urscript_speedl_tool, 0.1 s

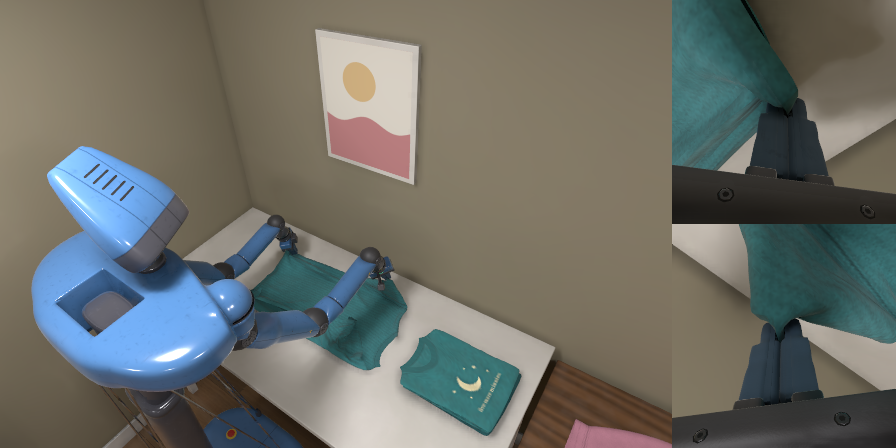R 98 1368 1301, 29 87 40, -92 37 -12, 5. L -306 1426 1543, 19 95 24, -2 -24 97, 4. Base. Camera 2286, -5 64 77, 100 8 0

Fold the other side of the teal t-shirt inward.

speedl(in_tool([0.067, 0.100, -0.073, -0.31, 0.19, -0.58]), a=5) # right
rq_move(255) # right
speedl(in_tool([0.023, -0.041, -0.020, 0.16, 0.16, 0.64]), a=5) # left
rq_move(255) # left
set_base([0.000, 0.000, 0.00])
